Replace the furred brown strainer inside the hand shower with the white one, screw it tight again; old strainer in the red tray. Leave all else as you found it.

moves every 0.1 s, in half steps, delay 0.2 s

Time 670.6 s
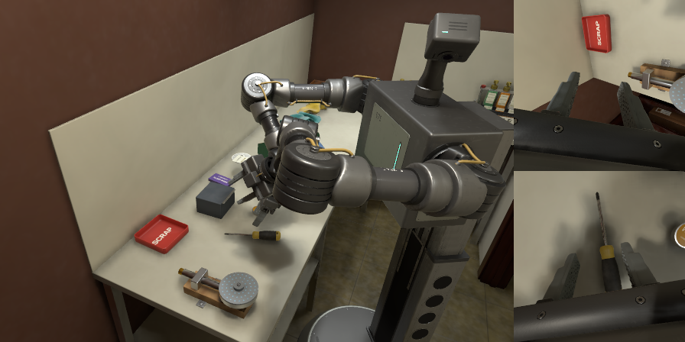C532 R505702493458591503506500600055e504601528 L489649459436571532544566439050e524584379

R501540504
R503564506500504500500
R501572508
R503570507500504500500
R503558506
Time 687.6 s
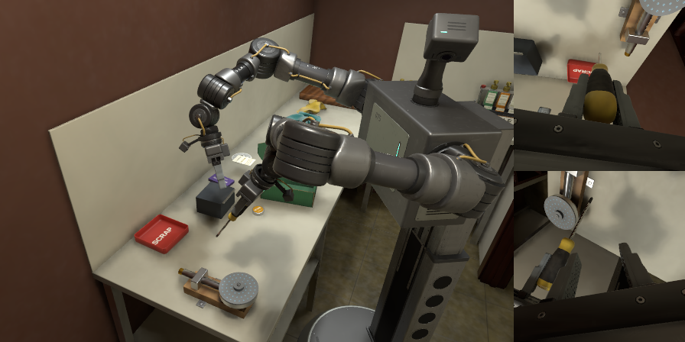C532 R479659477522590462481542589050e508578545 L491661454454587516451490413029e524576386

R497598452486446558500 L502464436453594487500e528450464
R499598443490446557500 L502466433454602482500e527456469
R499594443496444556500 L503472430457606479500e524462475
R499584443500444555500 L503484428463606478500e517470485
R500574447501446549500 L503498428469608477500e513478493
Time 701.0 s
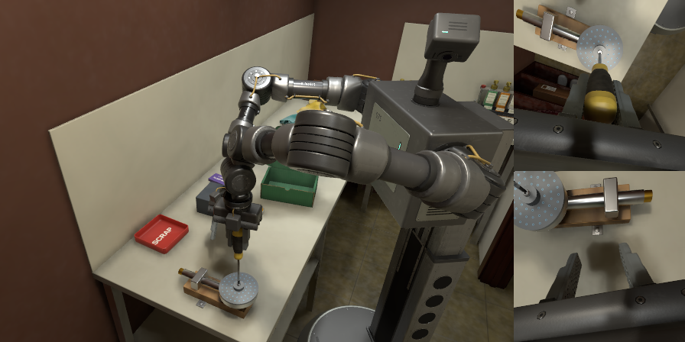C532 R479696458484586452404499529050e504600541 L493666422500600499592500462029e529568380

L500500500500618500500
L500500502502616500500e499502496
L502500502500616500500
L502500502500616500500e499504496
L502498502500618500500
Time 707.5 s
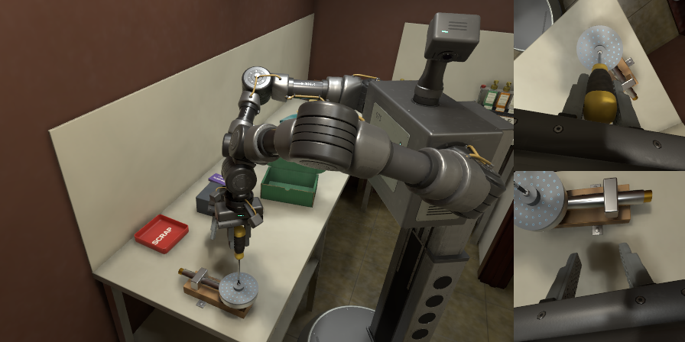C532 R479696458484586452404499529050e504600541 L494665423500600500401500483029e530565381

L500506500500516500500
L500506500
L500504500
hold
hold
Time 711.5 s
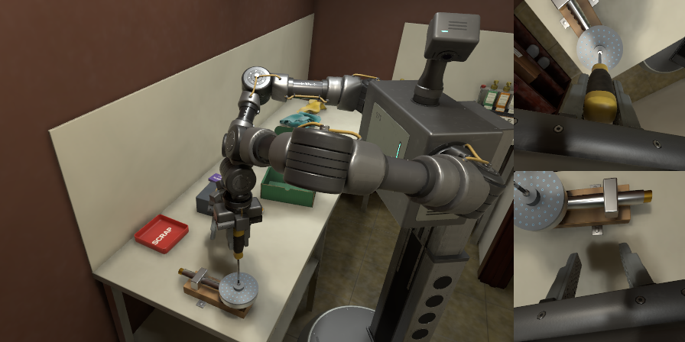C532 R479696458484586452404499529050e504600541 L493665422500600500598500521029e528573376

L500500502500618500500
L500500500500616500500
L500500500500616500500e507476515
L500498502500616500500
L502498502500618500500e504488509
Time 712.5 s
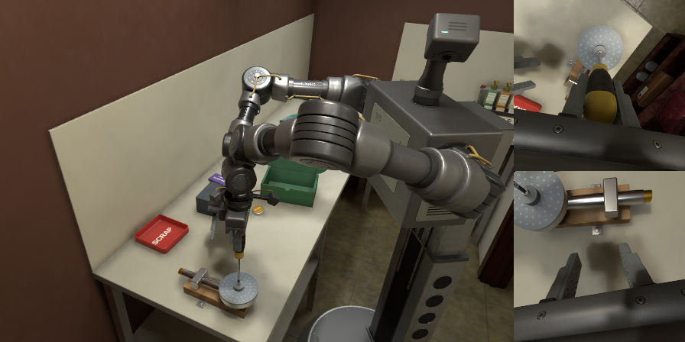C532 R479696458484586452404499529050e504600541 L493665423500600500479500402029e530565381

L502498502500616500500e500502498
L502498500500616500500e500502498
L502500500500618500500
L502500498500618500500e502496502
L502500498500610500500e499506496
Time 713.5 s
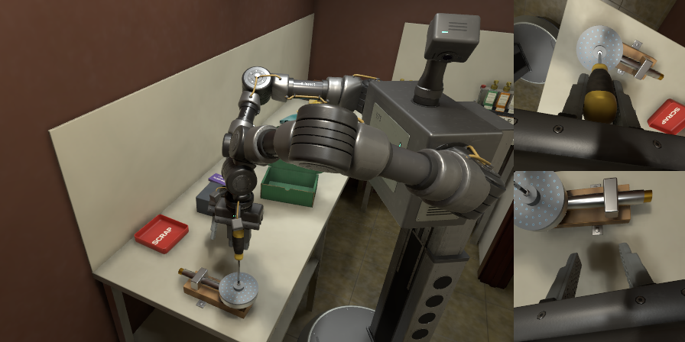C532 R479696458484586452404499529050e504600541 L494666423500600500403500522029e529566381

L498504500502382500500
L498504500502382500500
L498504500500380500500
L498504500500380500500e497514493
L498504500500380500500
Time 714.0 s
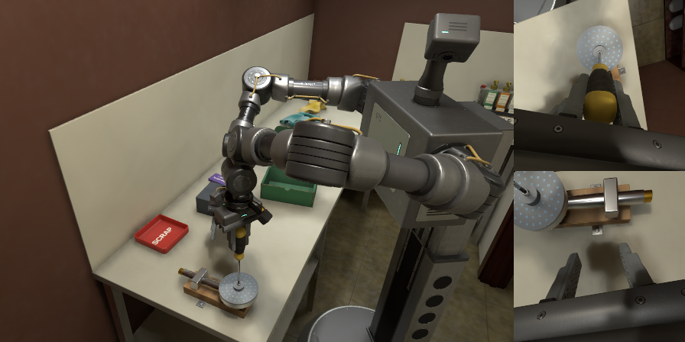C532 R479696458484586452404499529050e504600541 L493666423500600500423500436029e528572378

L500504500500380500500
L500504498500380500500
L500504498502380500500e498514490
L500504498502382500500e499504496
L500504500500382500500e501494504
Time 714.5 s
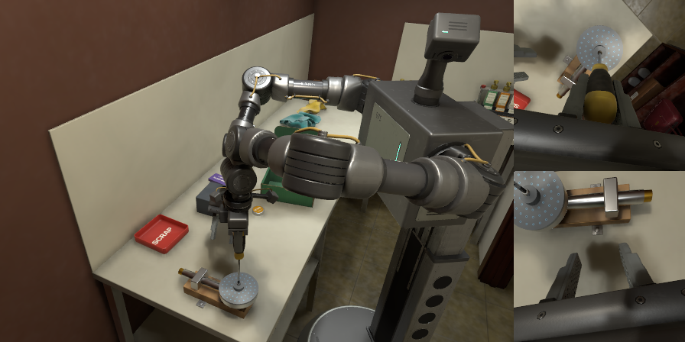C532 R479696458484586452404499529050e504600541 L493666423500600500513500401029e527576376

L500504500500380500500
L500504500500380500500e500502500
L500504498500380500500e500500500
L500504498500380500500
L502504498500382500500e500500500
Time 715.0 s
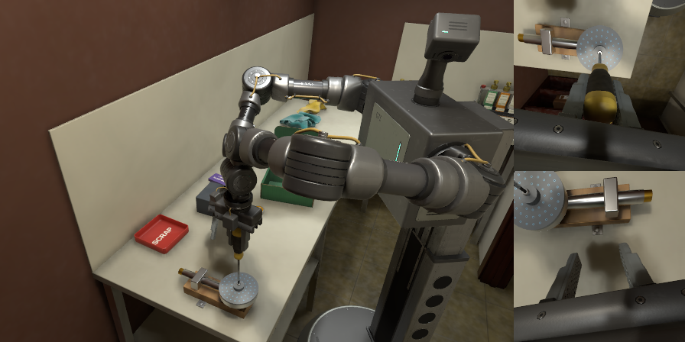C532 R479696458484586452404499529050e504600541 L493666422500600500590500457029e527576376

L502504498500382500500
L502504500500380500500e500502498
L502504500500382500500e500498502
L502504500500380500500
L502504500500380500500e500502500
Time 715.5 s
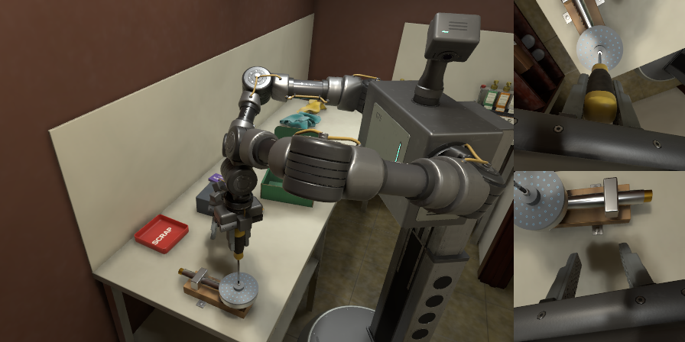C532 R479696458484586452404499529050e504600541 L493666422500600500585500552029e527576375

L500504500500388500500e500500500
L500504500500426500500
L500504500500466500500
hold
hold
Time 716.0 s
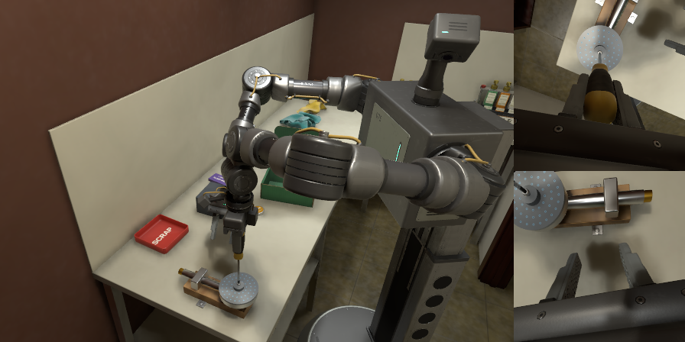C532 R479696458484586452404499529050e504600541 L494666422500600500521500598029e527576375

L500498500
L500494500500506500500
L500494500500544500500
L500496500500586500500e505478507
L500498500500612500500
L500498500500616500500
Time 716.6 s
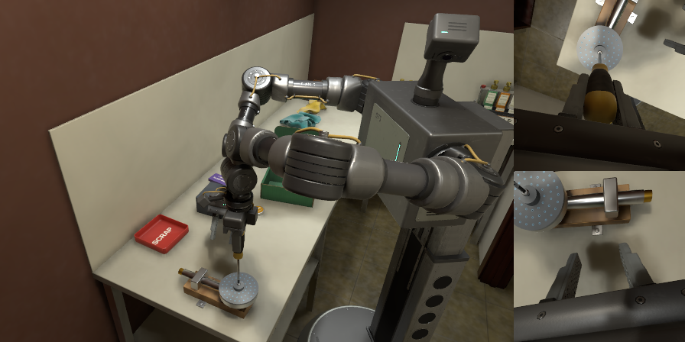C532 R479696458485586452404499529050e504600541 L493665422500600500529500596029e527575375

L500498500500618500500e505476513
L498500500500616500500
L498498500500618500500
L500500500500616500500e507478513
L500498502500618500500
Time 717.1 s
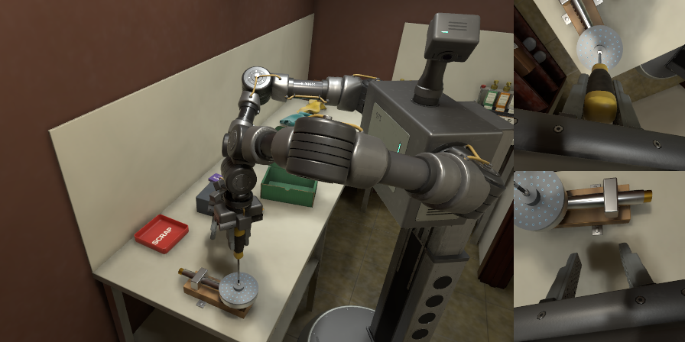C532 R479696458484586452404499529050e504600541 L493665422500600500595500530029e529569378

L500498502500618500500
L500498502500618500500e501494504
L500500500500616500500
L500500502500618500500e499502496
L500500500500616500500
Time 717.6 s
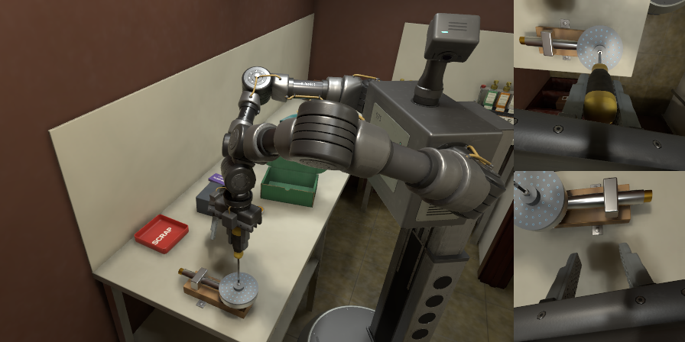C532 R479696458484586452404499529050e504600541 L493665422500600500577500437029e530565381

L502500502500618500500e499506494
L502498502500618500500
L502498502502618500500e501502496
L502498500500618500500
L502500500500616500500e502498500
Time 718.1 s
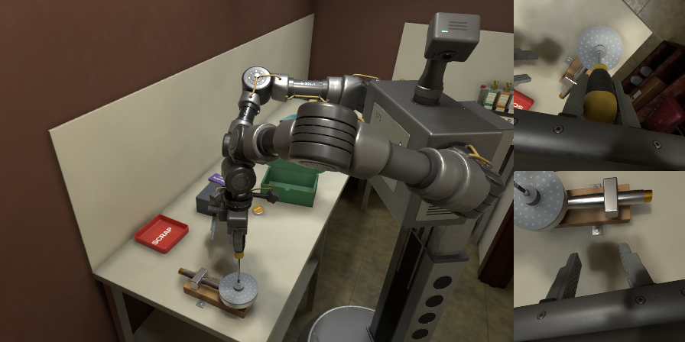C532 R479696458484586452404499529050e504600541 L493665423500600500489500401029e529566381

L502500500500618500500e499502496
L502500500500618500500
L500500500502618500500e499502496
L500498500500618500500
L502500500500610500500e499508494
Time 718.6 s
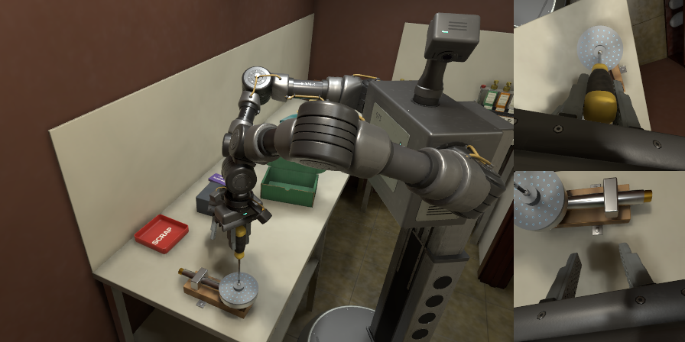C532 R479696458484586452404499529050e504600541 L494665423500600500410500455029e530565381

L502504500500574500500
L502508500500524500500
L500506500500462500500
L500504500500414500500
L500504500502388500500
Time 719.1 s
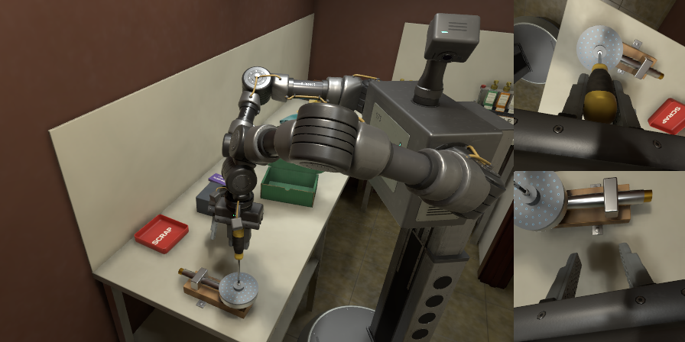C532 R479696458484586452404499529050e504600541 L494666423500600500403500525029e529566381

L498504500502382500500
L498504500502382500500
L500504500500380500500
L500504500500380500500e496518491
L498504500502380500500
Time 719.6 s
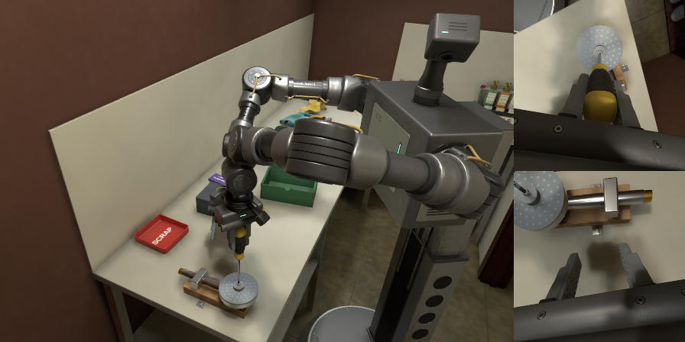C532 R479696458484586452404499529050e504600541 L493666423500600500417500444029e528571378

L498504500502382500500e497516493
L500504500500382500500
L500504500500380500500e497508496
L500504498500382500500e500502498
L500504498502382500500
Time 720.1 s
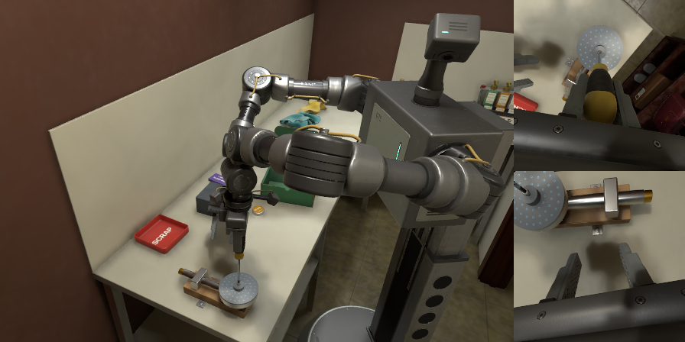C532 R479696458484586452404499529050e504600541 L493666423500600500503500400029e527575376

L500504498500380500500e500502500
L500504500500380500500
L500504500500382500500e500500500
L500504500500380500500e500498500
L500504498500380500500
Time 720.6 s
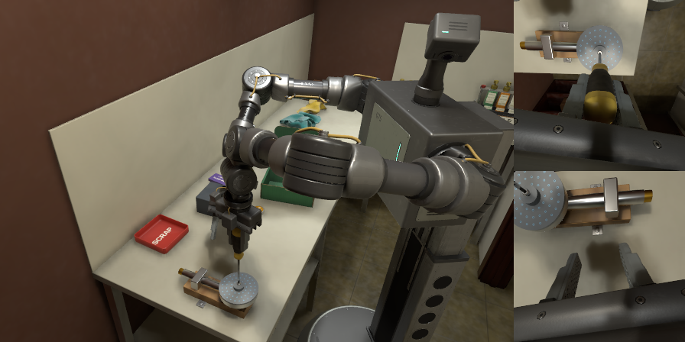C532 R479696458484586452404499529050e504600541 L493666422500600500585500447029e527576376

L502504500500380500500e500502498
L502504498500382500500e502500498
L502504498500380500500e502498498
L502504500500380500500e502498498
L502504500500380500500
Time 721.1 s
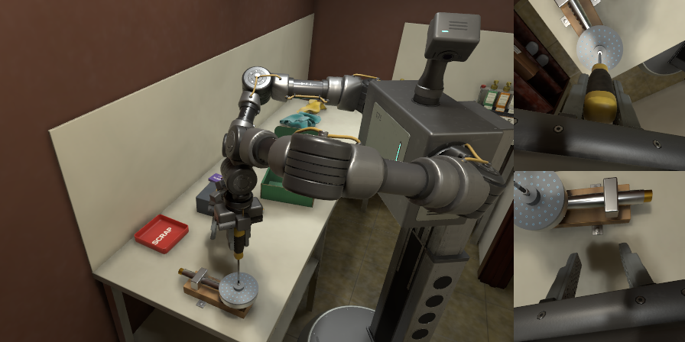C532 R479696458484586452404499529050e504600541 L493666422500600499590500543029e527576376

L502502500500388500500e499510494
L500498500500424500500
L500494500500474500500
L500494500500538500500
L500494500500584500500
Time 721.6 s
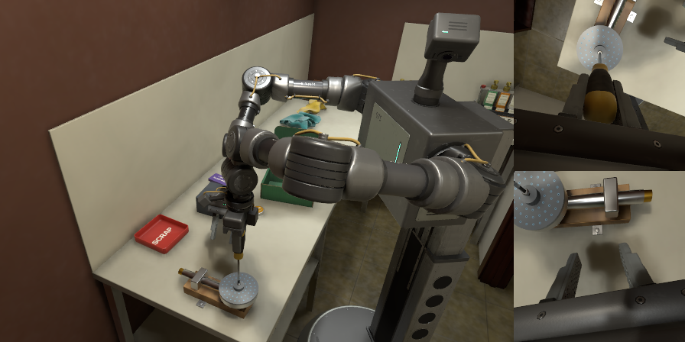C532 R479696458484586452404499529050e504600541 L494666422500600500522500598029e527577375

L500498500500612500500e505478507
L498498500500618500500
L500500500500618500500
L498498500500616500500
L500500500500616500500
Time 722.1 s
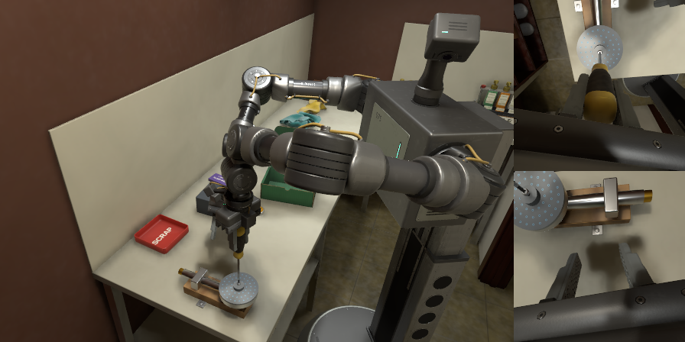C532 R479696458484586452404499529050e504600541 L493665422500600500576500565029e528573376

L498498502500618500500
L500498502500616500500
L500498502500616500500e507476513
L500500500500618500500
L500498500500616500500
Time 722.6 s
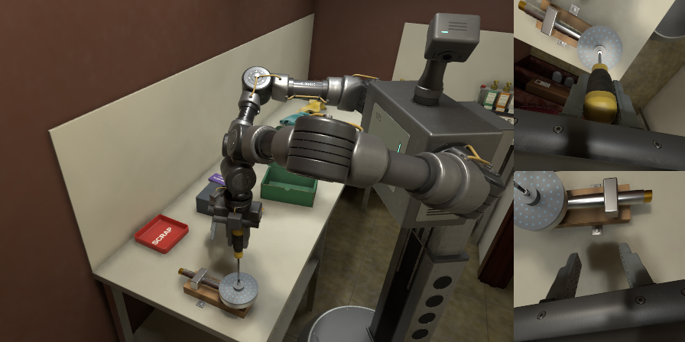C532 R479696458484586452404499529050e504600541 L493665422500600500596500472029e529569379

L500500502500616500500
L500498502500616502500e503492504
L502500502500616500500
L502500502502618500500e499504496
L502500500500616500500
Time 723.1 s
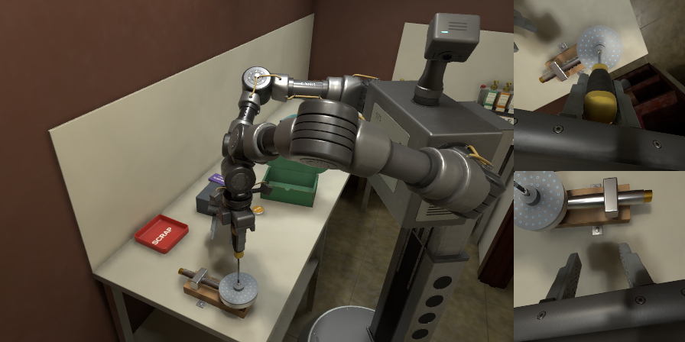C532 R479696458484586452404499529050e504600541 L493665423500600500528500404029e530565382

L502500500500618500500e499506492
L502498500500616500500
L502498500500616500500e499504496
L502498500500618500500
L502500500500618500500e500502498
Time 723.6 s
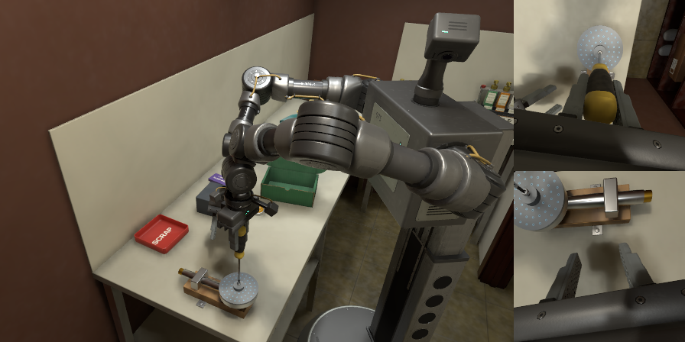C532 R479696458484586452404499529050e504600541 L493665423500600500435500424029e530565381

L500500500500618500500e500500500
L500500500500610500500
L500504500500572500500
L502506500500532500500e495510497
L502506500
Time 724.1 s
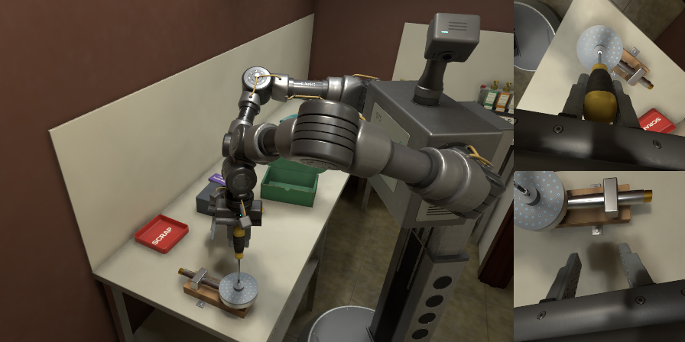C532 R479696458484586452404499529050e504600541 L494665423500600500401500512029e530565381

hold
hold
hold
L500504500500454500500
L500504502500410500500
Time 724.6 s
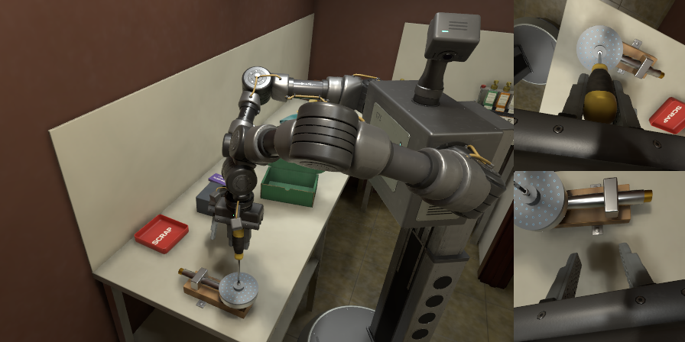C532 R479696458484586452404499529050e504600541 L494666423500600500404500527029e529566381

L498504500502384500500
L498504500502382500500
L500504500502380500500
L500504500500382500500e496518491
L500504500502382500500
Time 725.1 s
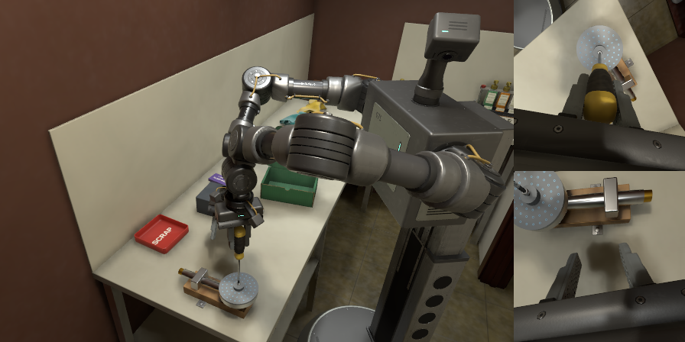C532 R479696458484586452404499529050e504600541 L493666423500600500408500462029e528570378

L498504500502382500500
L498504500502382500500
L498504500502382500500
L500504500502382500500e499506496
L500504500500382500500
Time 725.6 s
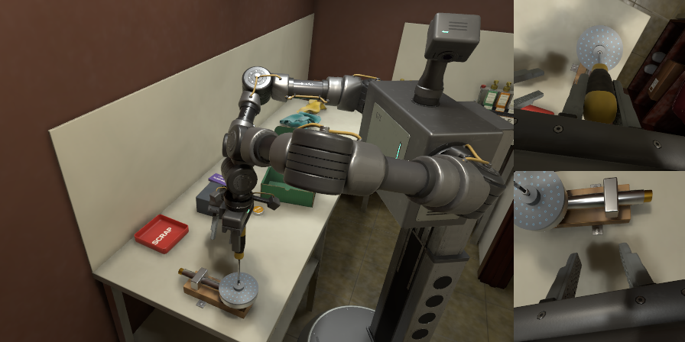C532 R479696458484586452404499529050e504600541 L493666423500600500481500402029e527575376

L500504500500384500500e500502498
L500504500500382500500e500500500
L500504498502380500500
L500504498502380500500e500502498
L500504498500380500500e500500500
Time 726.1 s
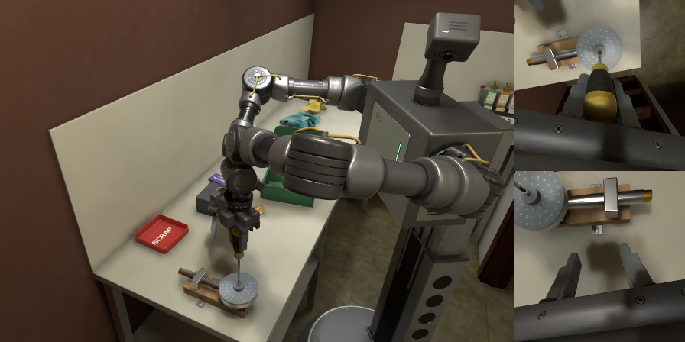C532 R479696458484586452404499529050e504600541 L493666422500600499571500430029e527576376

L502504500500382500500
L502504500500382500500e500500500
L502504500500382500500
L502504500500382500500e501494504
L502504500500382500500e500498502
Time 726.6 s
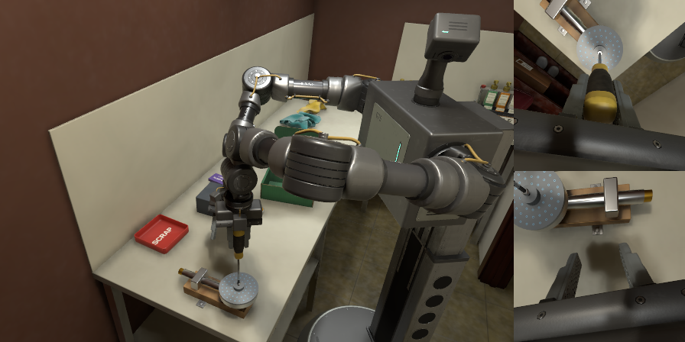C532 R479696458484586452404499529050e504600541 L493666422500600500598500521029e527576375

L502504500500382500500
L502504500500388500500
L500504498502426500500
L500504498502468500500
hold
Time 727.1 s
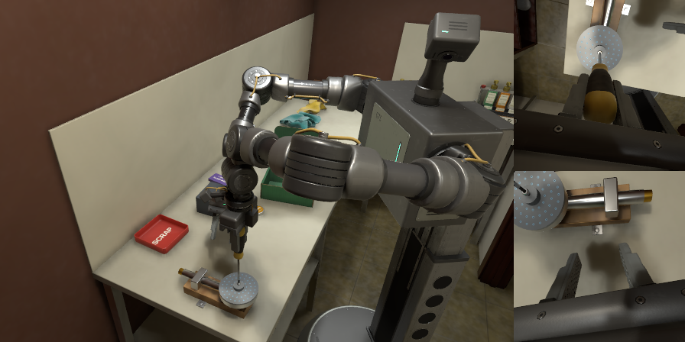C532 R479696458484586452404499529050e504600541 L494666422500600499537501593029e527577375

hold
L500486500e505476507
L495468497e514452510
L479448488500498508500e520446498
R504498497500500500497 L463440474499498518500e523456483
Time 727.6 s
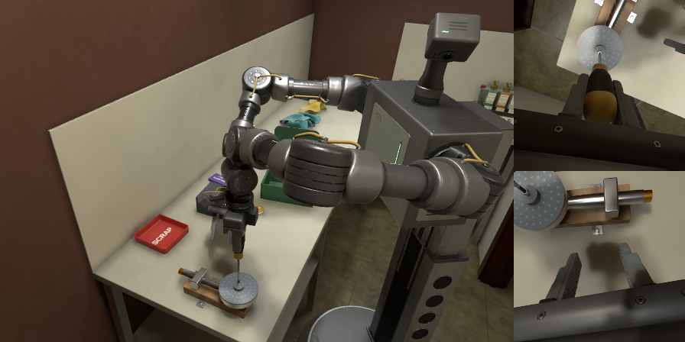C532 R479696458484586452404499529050e504600541 L494665422500600500524500597029e527577375

R507496482 L444436464499500529500e525462471
R513494463 L435438457500500533500e528466466
R523490437 L426438453500500535500e528472464
R531488417 L426440451500500535500e528478462
R534484402 L426440451501500536500e526482465
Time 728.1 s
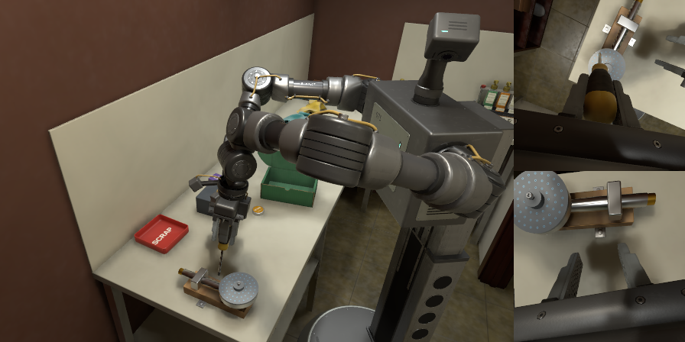C532 R480695455485586451404499529047e504600539 L483651416484599500523504597029e533566371

R538484399 L430444454500500535500
R538484401 L446456463499500527500
R535486406 L461466477500500520500
R527488428 L482484489
R517492452 L493494497
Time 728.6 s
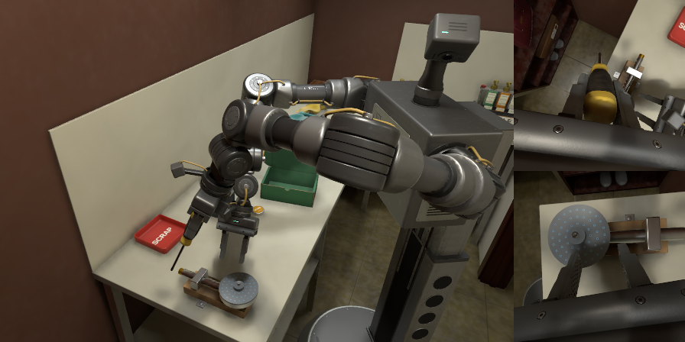C532 R489692432485586452404499529047e505600519 L466638404457590500521510597029e539562363

R508494476
hold
hold
hold
hold
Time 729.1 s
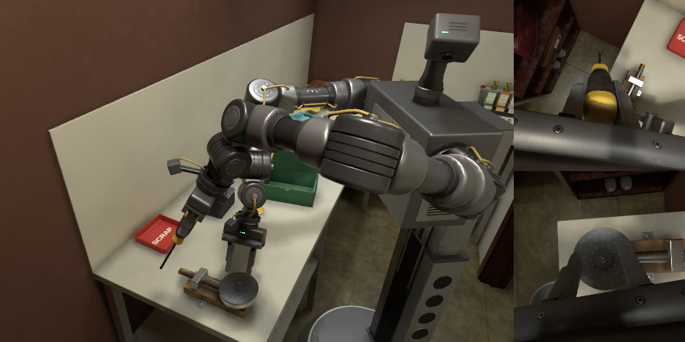C532 R493690421485586452404499529047e507600509 L464636403453588500521511597029e539562362

R502520500
R502538502
R502554502
R500554502
R502550502
